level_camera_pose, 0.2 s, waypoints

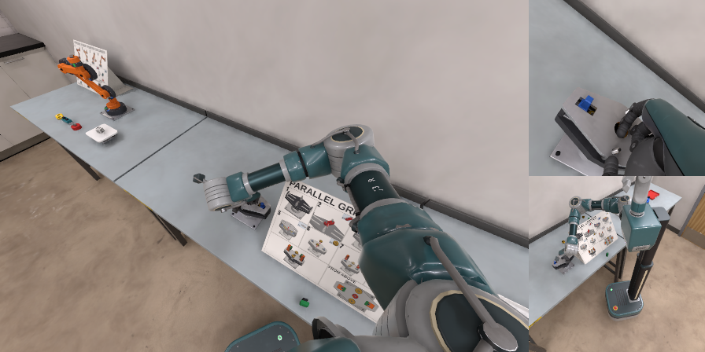R -74 607 382, -4 100 -1, 56 3 83, 15, tips 19 26 107, 19 68 108, 7 45 63, -10 43 56, -22 42 51. Base. Camera 1514, 0 76 65, 100 0 0
R482652345496600499556503583015t500500500i500500500m500500500r500500500l500500500 B500500500

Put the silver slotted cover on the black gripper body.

R482652345497600499555502583016t500499500i501501500m500500501r500501501
